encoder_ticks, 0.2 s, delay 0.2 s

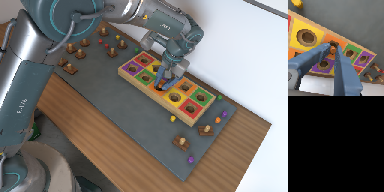R joints 25 30 93 11 62 -28, 549 -195 66, -1 19 -98, 4 98 19, 17. Torso joints 27. Base. Camera 17 -361 659, 58 24 -78, 48 -88 9
2334,2390,3109,2176,2757,1725,17,27,0,0,2048

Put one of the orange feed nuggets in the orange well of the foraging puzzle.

2335,2392,3116,2181,2744,1718,17,27,0,0,2048
